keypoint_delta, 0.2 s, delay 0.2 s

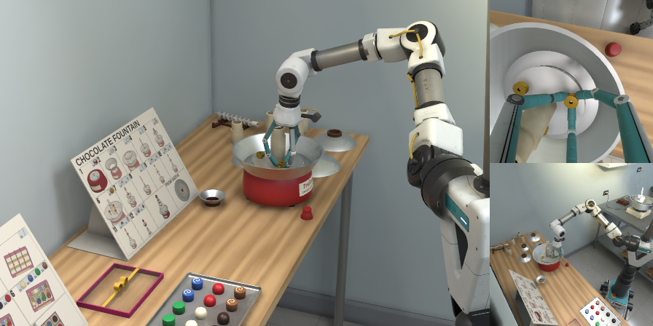R 112 953 2081, -6 99 15, -64 8 -77, 18, tips 0 -15 198, 14 6 199, -14 9 199. Base. Camera 1078, 0 42 91, 100 0 0

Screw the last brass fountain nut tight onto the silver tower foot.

R483500500531500472533498528t500503499i493498498m506496498 B500500500
